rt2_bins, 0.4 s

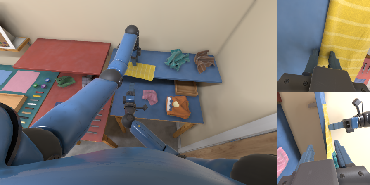R 504 93 1127, 99 6 -10, 10 1 99, 54. L 710 101 1144, -1 -5 -100, -99 12 1, 29. Base. Camera 97 7 1754, 51 6 -86, 11 -99 0

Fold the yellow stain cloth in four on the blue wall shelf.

0 128 128 128 128 128 128 109 125 128 127 128 128 128 214 128 128 128
